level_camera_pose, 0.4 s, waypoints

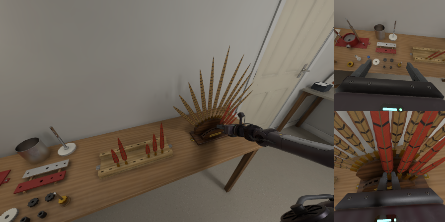R 347 550 598, -37 50 78, 93 17 33, 11. L -507 318 83, -24 71 67, 94 0 34, 100. Base. Head -20 35. Camera 645, 0 58 81, 100 0 0
R587637399463550578593517533011 L373580271476571567594500534100 B500500500 E500500

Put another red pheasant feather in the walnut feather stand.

R587638399462550578593517534026
